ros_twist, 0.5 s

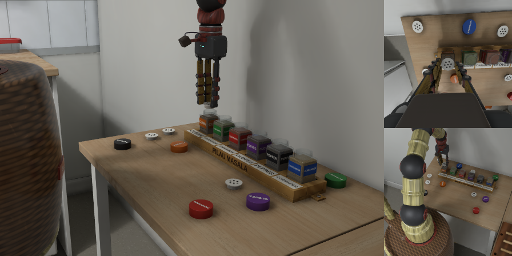R 565 386 126, 0 1 -100, 37 -93 0, 37. Base. Camera 325 -761 416, 16 94 -31, 99 -16 1

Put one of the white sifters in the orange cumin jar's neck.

twist: {linear: {x: 0.000, y: 0.000, z: -0.022}, angular: {x: 0.00, y: 0.00, z: 0.00}}
gripper: {position: 0.034}
cmd_vel: {linear: {x: 0.000, y: 0.000}, angular: {z: 0.000}}
